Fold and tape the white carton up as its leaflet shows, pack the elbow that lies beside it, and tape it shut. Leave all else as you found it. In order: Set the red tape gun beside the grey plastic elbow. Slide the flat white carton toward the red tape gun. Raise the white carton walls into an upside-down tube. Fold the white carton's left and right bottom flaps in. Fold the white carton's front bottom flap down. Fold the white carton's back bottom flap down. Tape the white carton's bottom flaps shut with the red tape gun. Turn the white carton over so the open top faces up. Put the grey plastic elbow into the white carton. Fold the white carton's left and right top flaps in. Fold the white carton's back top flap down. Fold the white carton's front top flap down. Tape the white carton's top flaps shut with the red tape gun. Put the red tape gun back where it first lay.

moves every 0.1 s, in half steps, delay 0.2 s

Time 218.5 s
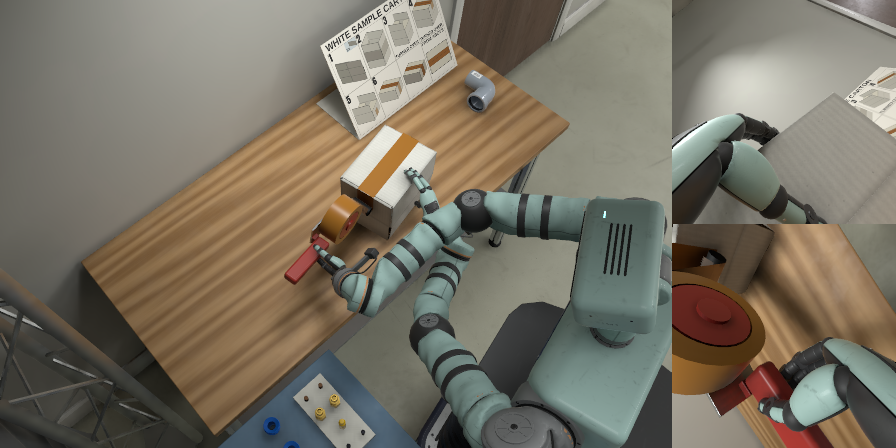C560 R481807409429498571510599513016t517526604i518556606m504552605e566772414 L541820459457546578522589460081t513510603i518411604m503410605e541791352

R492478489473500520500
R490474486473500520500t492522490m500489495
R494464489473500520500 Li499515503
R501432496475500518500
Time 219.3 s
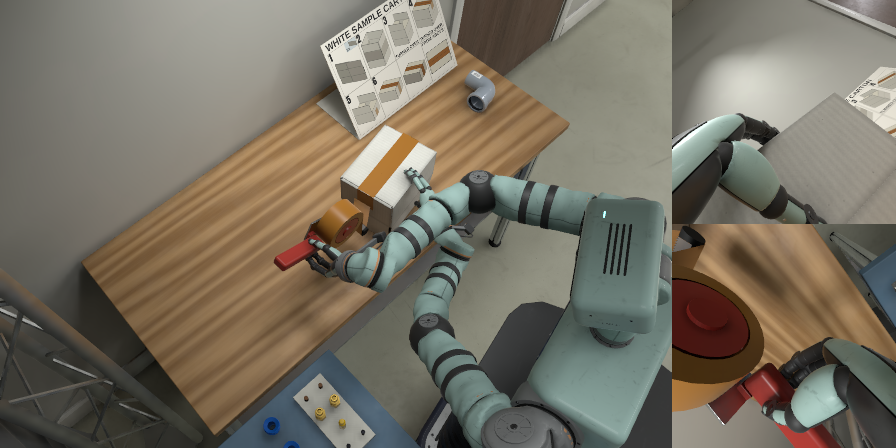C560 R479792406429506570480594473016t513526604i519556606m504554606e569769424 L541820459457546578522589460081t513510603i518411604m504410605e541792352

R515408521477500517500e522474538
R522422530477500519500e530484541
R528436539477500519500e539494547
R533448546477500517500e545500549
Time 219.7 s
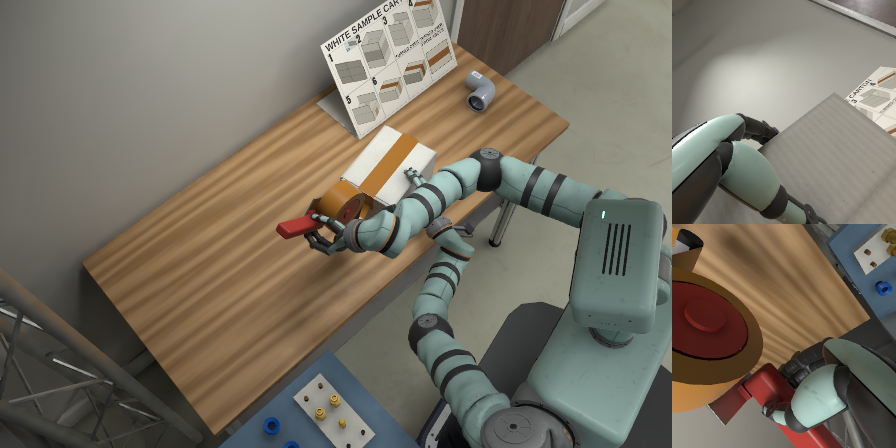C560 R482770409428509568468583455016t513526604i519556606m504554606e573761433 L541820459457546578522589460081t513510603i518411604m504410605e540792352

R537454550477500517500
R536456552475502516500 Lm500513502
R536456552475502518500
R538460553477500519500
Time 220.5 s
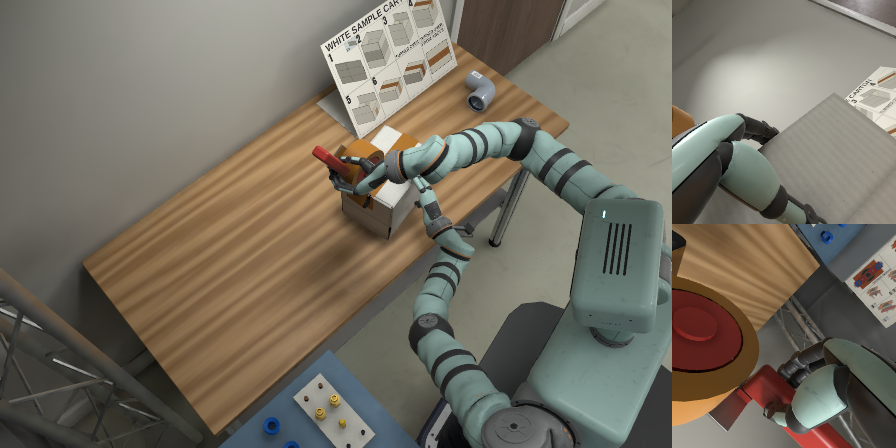C560 R497751430424514564449548429016t510526604i519555605m504554606e595763452 L541820459457546578522589460081t513510603i518411604m503410605e541792352

R552494571484500512500
R552494571484502512500
R551494573484502512500t498523491e573522511
R551496573484500512500
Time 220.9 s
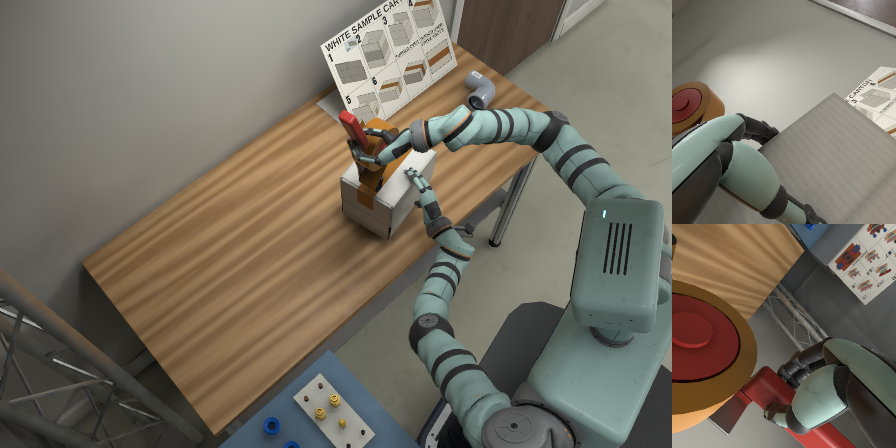C560 R509749446423516561445532423016t509525604i519554605m504554606e613767459 L541820459457546578522589460081t513510603i518411604m503410605e541792352

R551496573484500512500 L496498499
R553496573484502512500 L498464500
R553500573486502510500t500523491 L498430498m500512501
R555502573491500507500 L496414487i500505501m500501500e448466494
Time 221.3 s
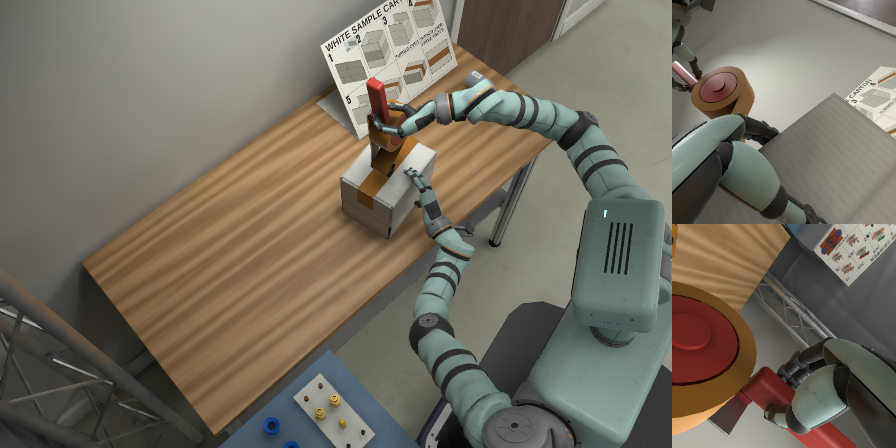C560 R520748462421516559443515419016t509525604i519553605m504554606e629771462 L541820459457546578522589460081t513510603i518413604m503412606e540792352

R559504574495500505500e548516491 L492416472500504500500i500491499m500491499e437458488
R561508574497502504500 L487426451494514499500i501487498m500489499e414454468
R559512576498502502500t501524491 L480436434488524496500i500489498m500492499e397448448
R557512578498500502500 L472442421488528496500m500496499e395440433
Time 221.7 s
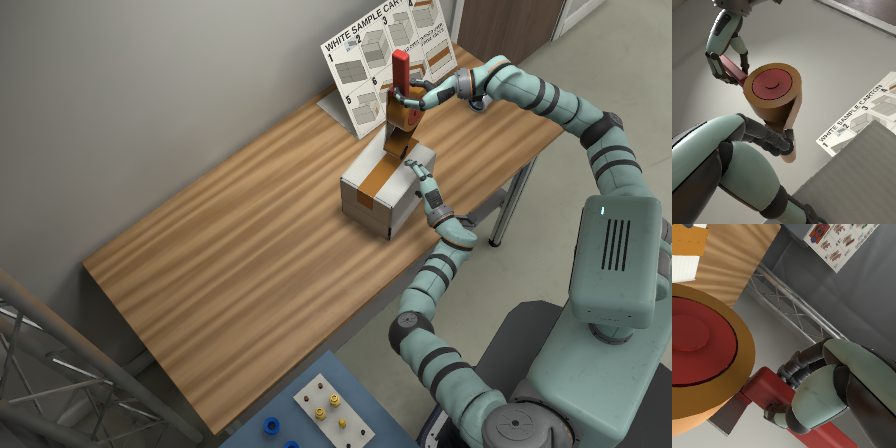C560 R532750480420516558442505419016t509525604i519553605m504554606e643773461 L540804457458548577523588458077t513510603i517422607m503419607e528785349

R557512578498500502500 L469446412488528496500i500498499e403430422
R559514578496502501500t503524491 L471448411486528496500e416424416
R561512578495502503500 L471450413486530496500e429418412
R561512576 L470454418486530496500e443420410
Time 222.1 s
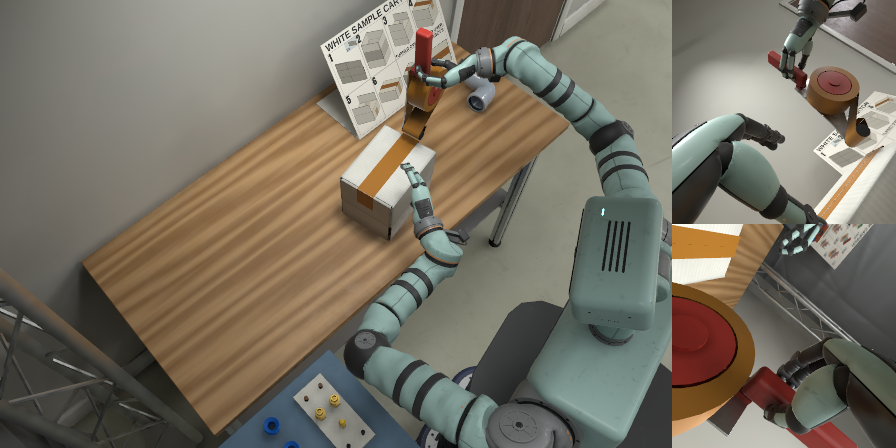C560 R545753498420516557442501418016t509525604i519553605m504554606e648776459 L535792441475556579516583446081t513510603i517413605m503411605e506772335

R552512567498500502500 L469462428489524492500t500491501i500502500m500504500e460428419
R529506535 L468476444493510481500t500490501i500503500m500510500
R507500507 L466488458493500469500t500492501i500502500m500505500
Rt503525490 L462496468493494465500i500499499m500505500
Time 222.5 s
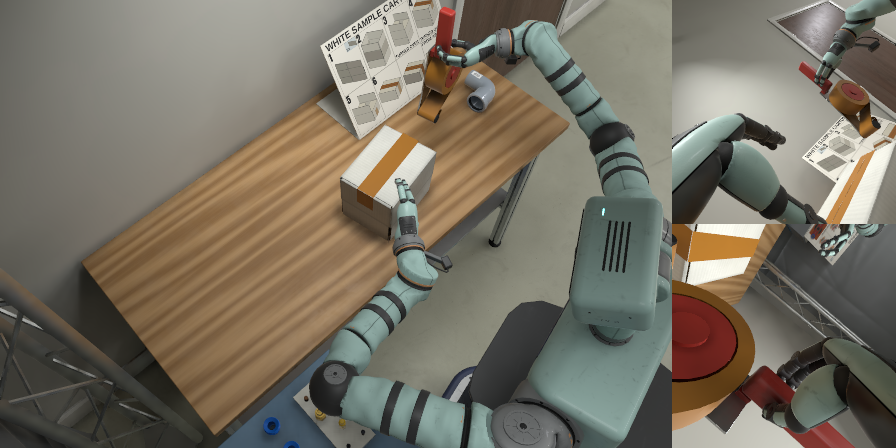C560 R558756515419516557442497418016t511524604i519553604m504553605e648777459 L529783424493564577507577437081t513508604i517416606m503411605e493755315

L464502474495492467500i500497498m500504500
R499496494500502500500 L465504478495492467500
L465504478495492467500t500495500i500494498m500501500
R501494496500500500500 L463504476495492467500t500499500i501492498m500501500e497502469
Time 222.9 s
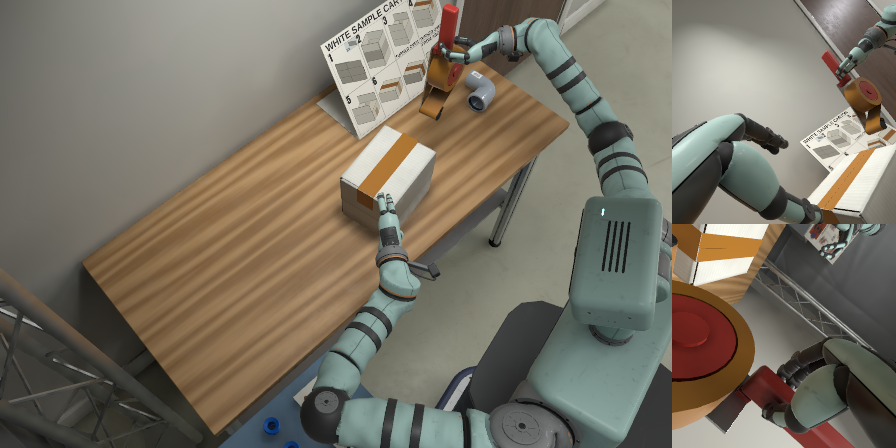C560 R559757517419516557442497419016t512524604i519553604m504553605e648777459 L522783417507567574527570434067t513500605i517421607m503420605e491755305

L465504476495492465500t500501500i501497498e497498469
L465506476495492465500t500502500e498500473
Rt503525490i498484494 L463506478495492467500i500502499e498500473
R501494494500500500500 L463504478495494467500t500501500i500503500m500499500e500498476
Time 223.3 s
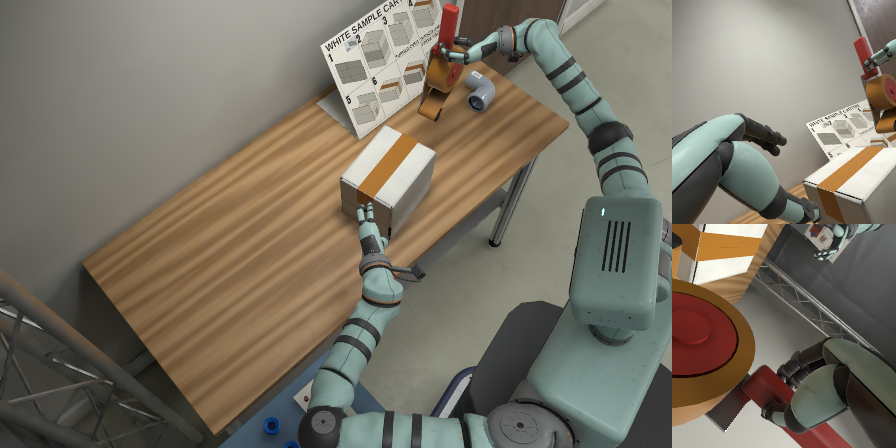C560 R559757517420516557442496419016t512524604i519553604m504553605e648777459 L514784413521566572548557434067t513499605i518417606m504421605e490755297

L465504476497494467500i500503500e500496476
R503496496 L465504476495492467500e499494478
L465506476495492467500e501494482
R501494496 L465504478495492467500
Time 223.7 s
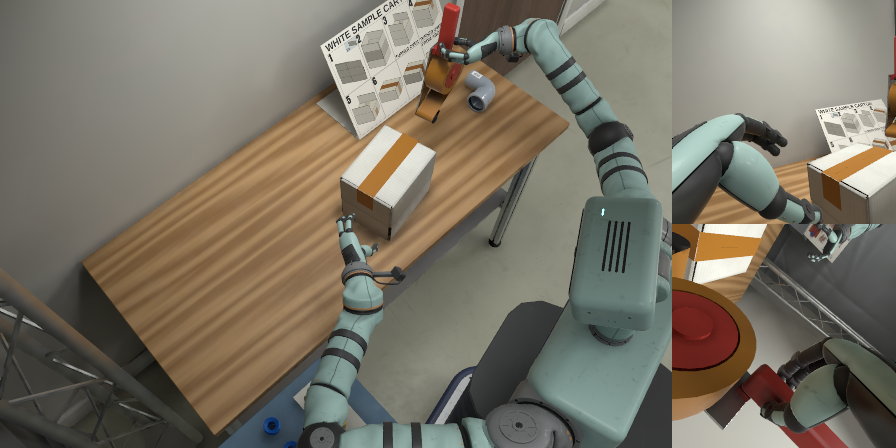C560 R559757517420516557442496419016t513524604i519554605m504552605e648777459 L506786408534562571564540435067t513500605i518420605m504421605e490754291

L465506476495492467500t500499500
L465506476495492467500m500501500
L465506476495492467500
L467506477495492467500
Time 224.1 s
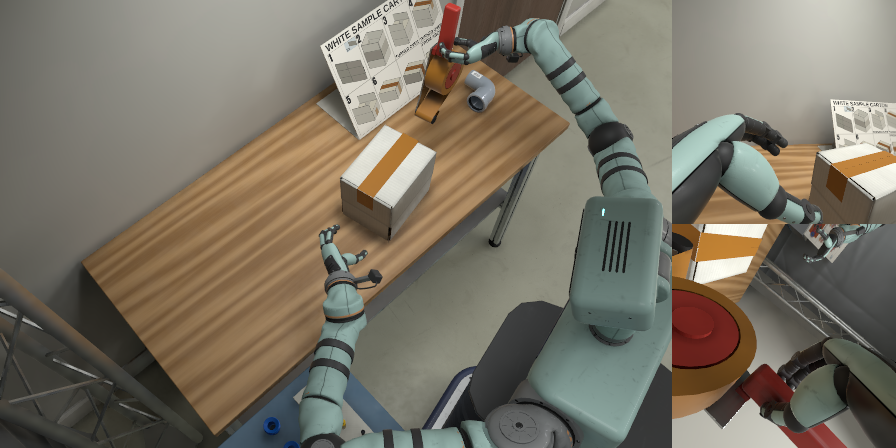C560 R559757517420516557442496419016t514524604i519554605m504552605e648777459 L499787404545554571576519438067t513500605i518421605m503421605e490752286

L465506476495492467500
L465506476495494467500
L467506477495494467500
L465506476493492467500
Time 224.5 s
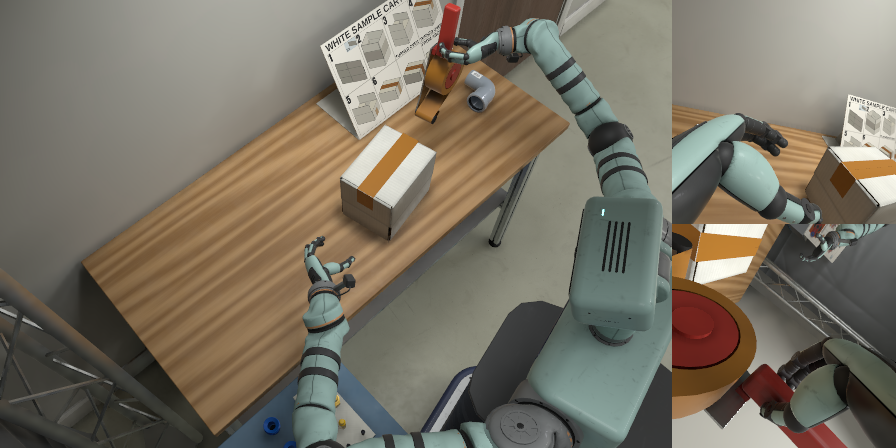C560 R559757517420516557442496419016t514524604i519554605m504552605e648777459 L491789399553544573582496442066t513500605i518421605m504422605e490749283

L465506476493492469500
L467506477495492469500
L467506477495492467500
L467506477495492467500
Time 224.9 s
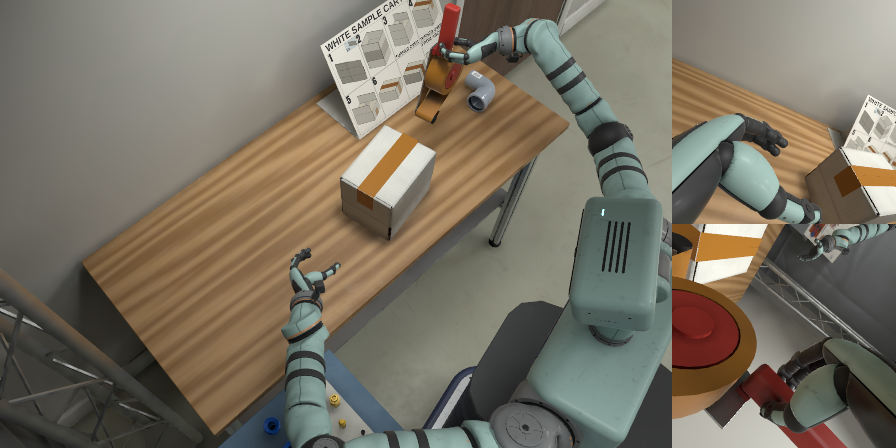C560 R559757517420516557442496419016t514524604i519554605m504552605e648777459 L484791395559532574581473447066t513500605i518421605m504422605e491741284

L467506477495492467500
L467506477493492467500
L467506477493494467500
L467506477495494467500
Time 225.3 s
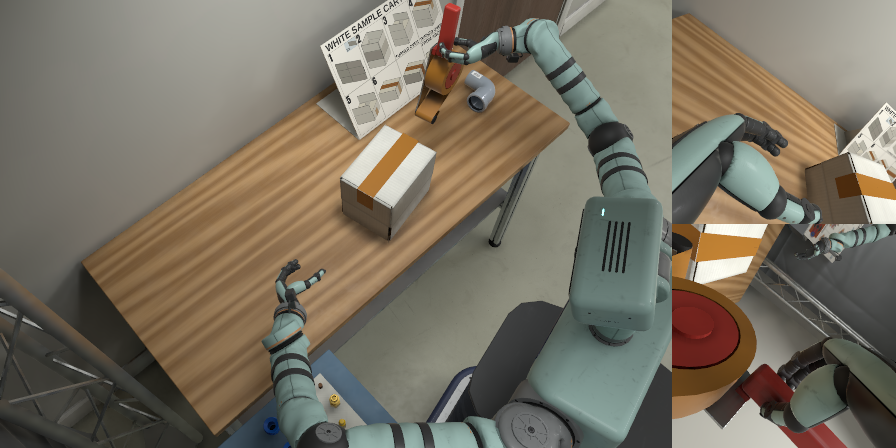C560 R559757517420516557442496419016t514524604i519554605m504552605e648777459 L476792390561519577574451453066t513500605i518421605m504422605e491735288

Re494500501 L469506477495492467500e501494531
L469508477495492467500e503488543
L473504480496494471500e502490551
L486500488498496486500
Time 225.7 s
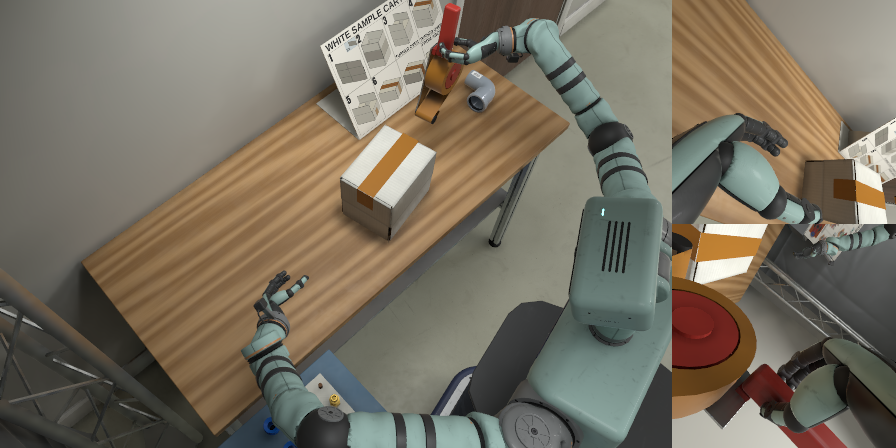C560 R559757517420516557442496419016t514524604i519554605m504552605e648777459 L469794386560506579560431460066t513500605i518421605m504422605e492732293

L497498495
hold
L501496496500500500500
hold
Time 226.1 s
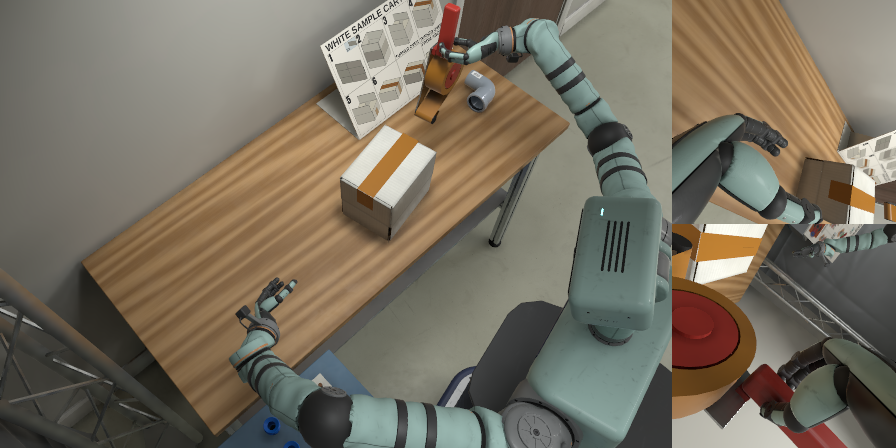C560 R559757517420516557442496419016t514524604i519554605m504552605e648777459 L465795384558500581552423463066t513500605i518421605m504422605e493730299

L503498496
hold
hold
R501492492
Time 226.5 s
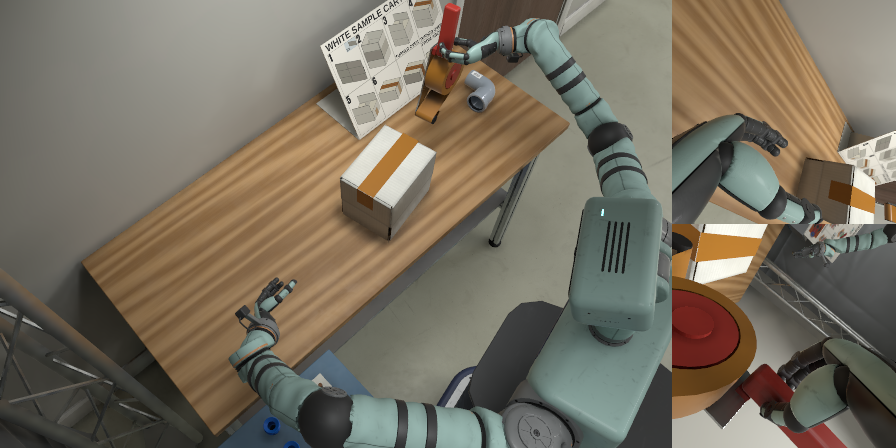C560 R559757517420516557442496419016t514524604i519554605m504552605e648777459 L465795384558500581552423463066t513500605i518421605m504422605e493730299

L501498494
R501492492
R501492494
L501496496
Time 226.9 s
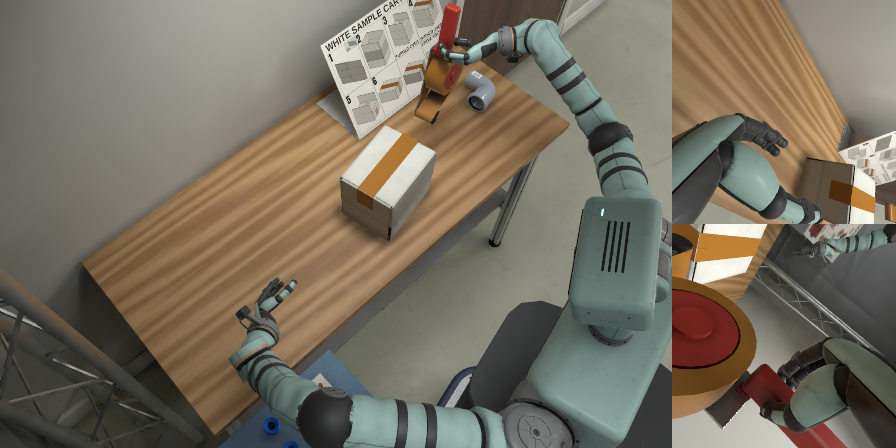C560 R559757516420516557442496419016t514524604i519554605m504552605e648777459 L465795384558500581552423463066t513500605i518421605m504422605e493730299

hold
B500498500
B502490500
B505477500
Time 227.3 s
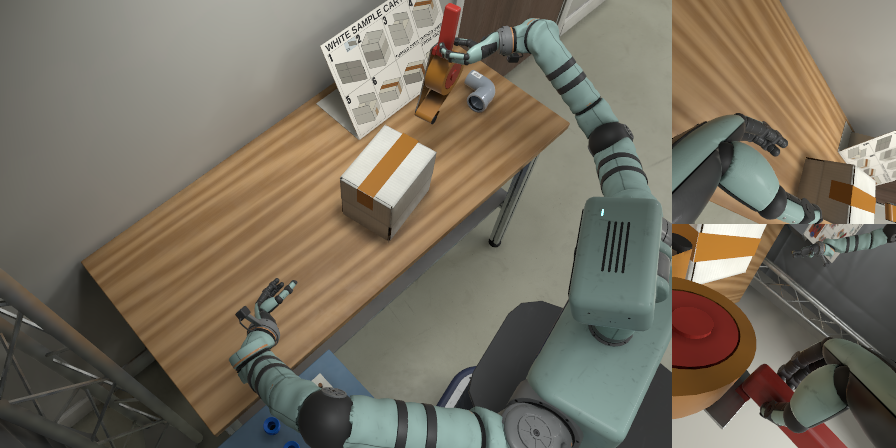C560 R559757516420516557442496419016t514524604i519554605m504552605e648777459 L465795383558500581552423463066t513500605i518421605m504422605e493730298

B507465499
B509456499
B511448499
B512442499
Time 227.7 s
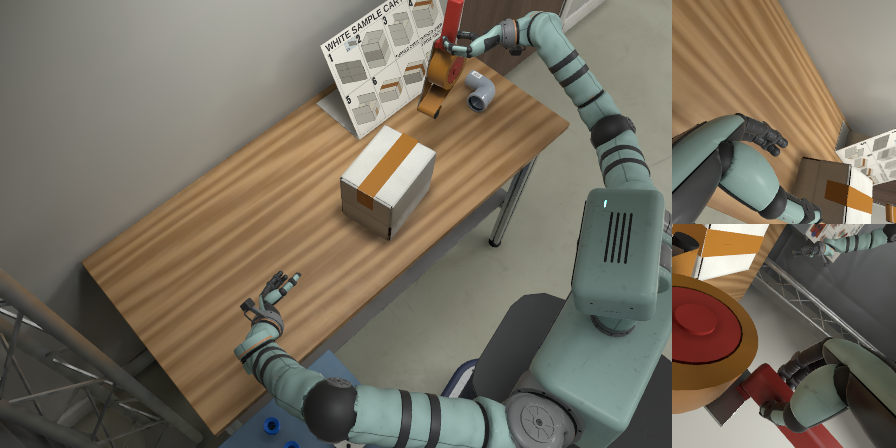C560 R562756523420516557441497419016t514524604i519554605m504552605e652777467 L468795390558499581551423462066t513500605i518421605m504422605e496730307

B512439499
B512439500
B512442500
B510448499
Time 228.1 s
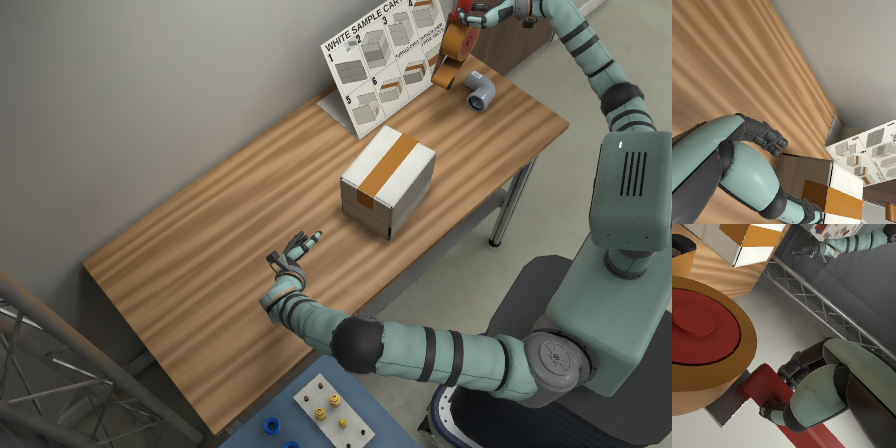C560 R574757548420516558441496419016t514524604i519554605m504552605e663777490 L479795416559500581552423463066t513500605i518421605m504422605e507730331

B509457499
B507466499
B504478499
B502491500
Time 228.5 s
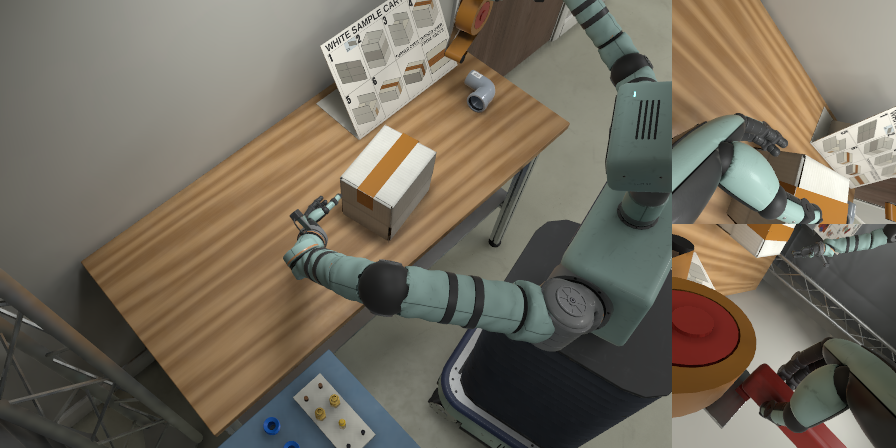C560 R584757570420516558441496419016t514524604i519554605m504552605e673777511 L489795438559500581552423463066t513500605i518421605m504422605e516730352

hold
hold
hold
hold
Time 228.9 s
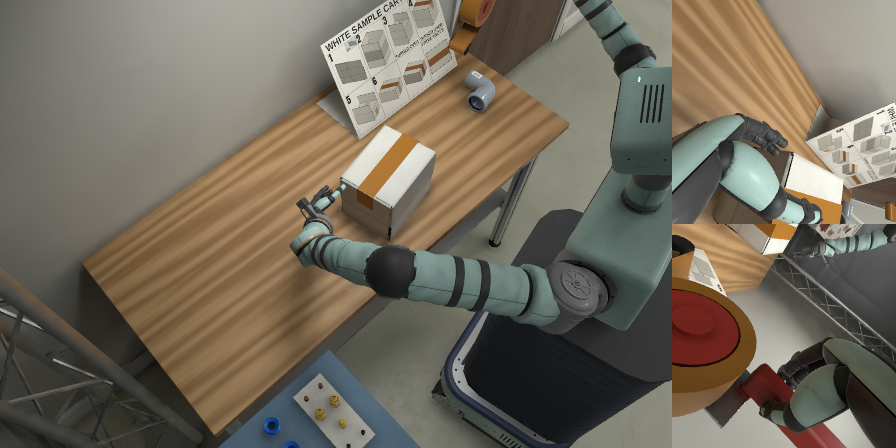C560 R586757575420516558441496419016t514524604i519554605m504552605e676777517 L492795443559500581551423462066t513500605i518421605m504422605e519730357

hold
hold
hold
hold
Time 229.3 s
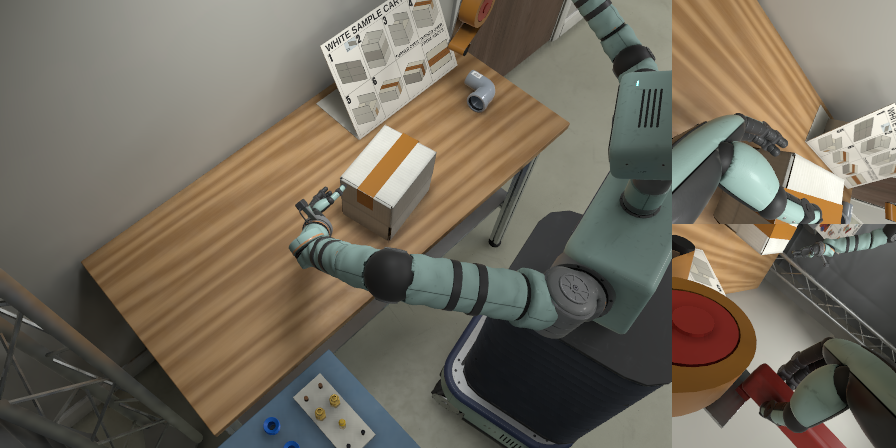C560 R586757575420516558441496419016t514524604i519554605m504552605e675777517 L491795443559500581551423462066t513500605i518421605m504422605e519730358

hold
R515512456500496500500
R527530419502490500500
R533536406502488500500
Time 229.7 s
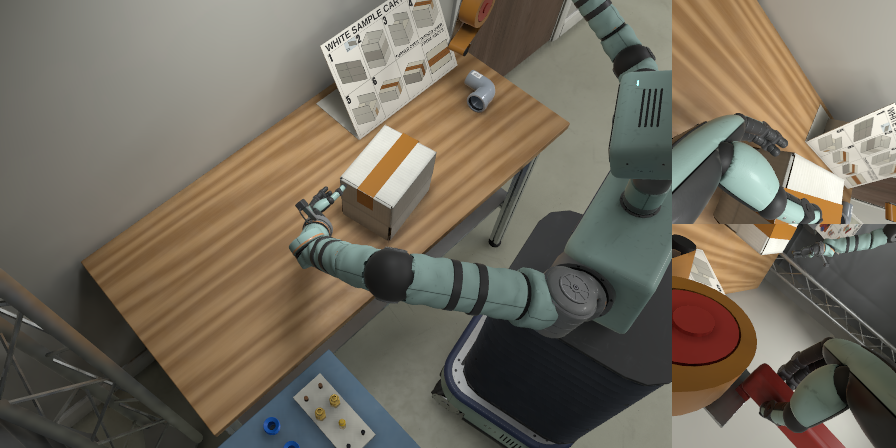C560 R586757575420516558441496419016t514524604i519554605m504552605e675777517 L491795442559500581551423462066t513500605i518421605m504422605e519730357

R531536404502486498500
R529536403502486498500
R529536403500486500500
R529536405500486500500e548534453
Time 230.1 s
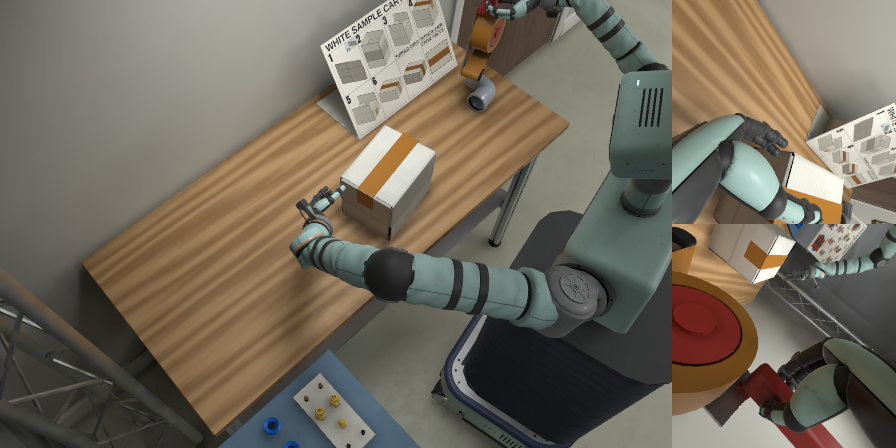C560 R593765556416516552447498415016t514524604i519554605m504552605e689787509 L492795443559500581552423462066t513500605i518421605m504422605e519730357

R529538405502486498500e546530450
R531536404502486498500e543532448
R531536404500486500500e539532445
R529536405500486500500e535530443
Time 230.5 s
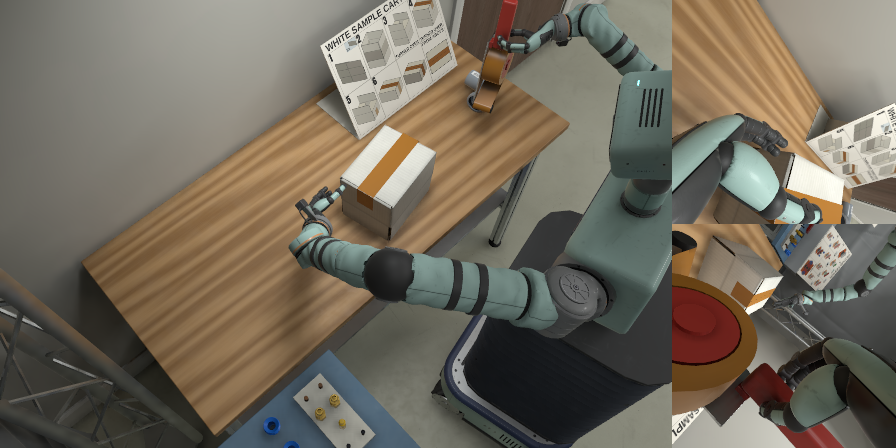C560 R599774536412516544455499411016t514524604i519554605m504552605e700795498 L491795443559500581551423462066t513500605i518421605m504422605e519730358

R529538407502486500500e534526440
R525538415502486500500
R519538428500486498500
R510542451499492494500
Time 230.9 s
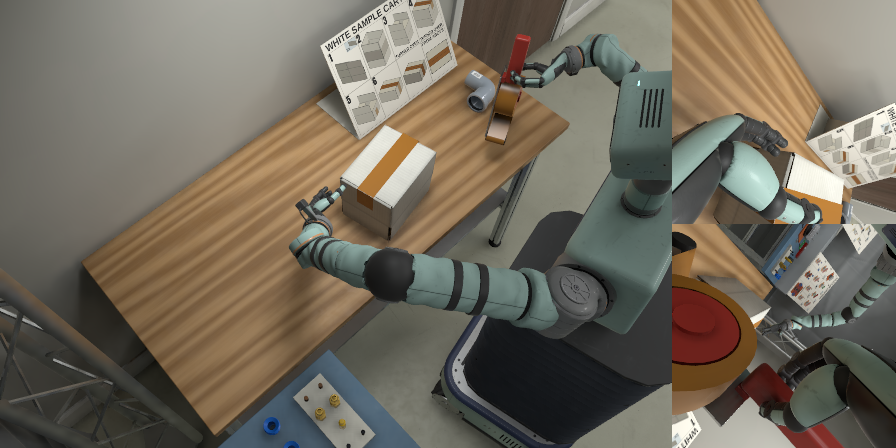C560 R605783515408516536463499407016t515524604i519554605m504552605e709802485 L491795442559500581551423462066t513500605i518421605m504422605e519730358

R500544472499496492500
R492544487497498491500
R486542498497500491500
R479532505496504485500
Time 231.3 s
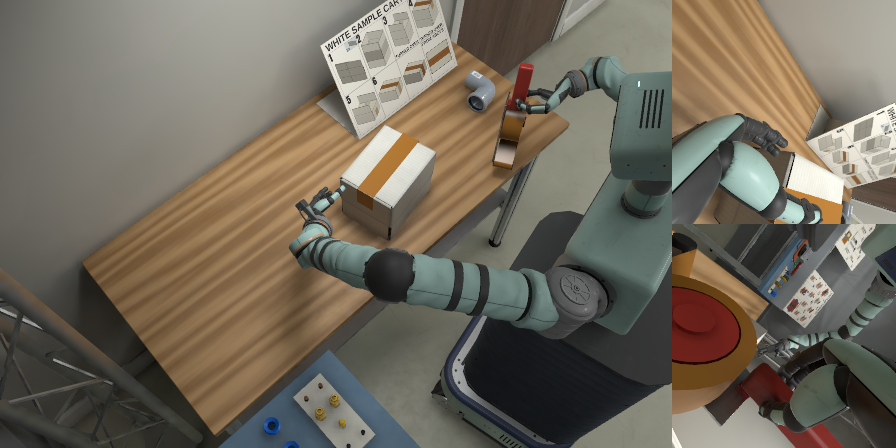C560 R608793504407519531469500405016t515524604i519554605m504552605e712805476 L491795442559500581551423462066t513500605i518421605m504422605e519730358

R472518508493508481500
R468512509491510478500
R468510509491512478500
R474506512491516480500
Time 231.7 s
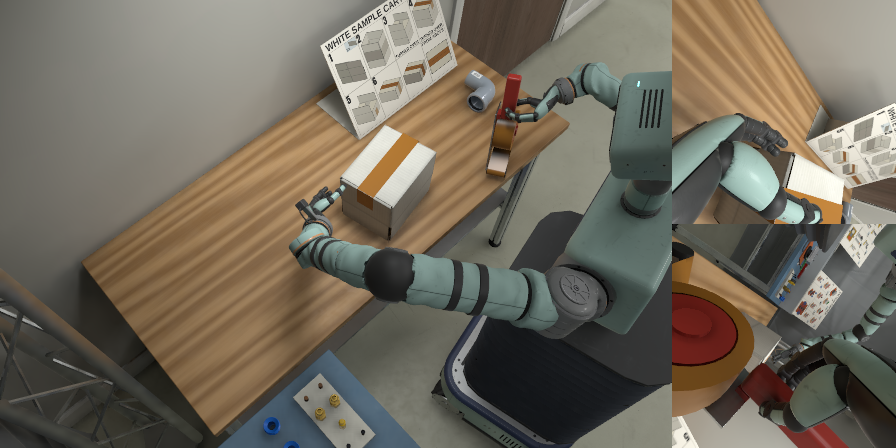C560 R603801505410530533466500406016t515524604i519554605m504552605e710805479 L491795442559500581551423462066t513500605i518421605m504422605e519730358

R479502515491520482500
R483500518489524482500
R485500520489524482500
R483500520489524482500
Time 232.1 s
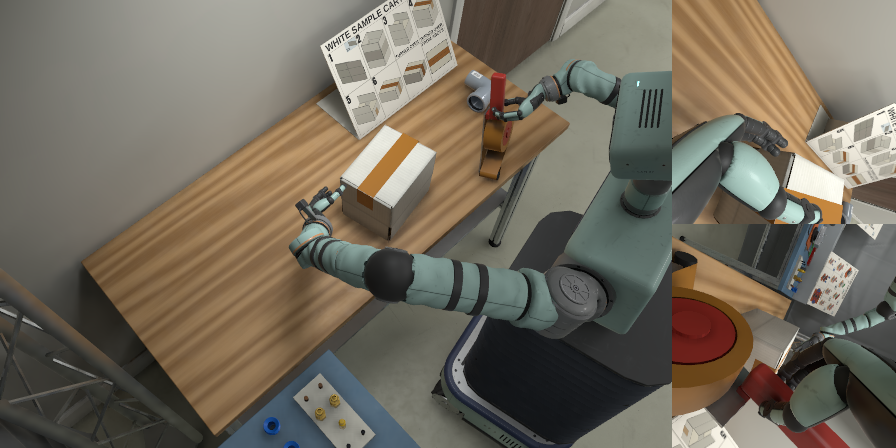C560 R596805509420545540455499411016t515524604i519554605m504551605e707800489 L491795442559500581551423462066t513500605i518421605m504422605e519730358

R481500517491524482500t499526489m500493497
R481502517491524482500
R485502520488524484500
R495504521486526486500
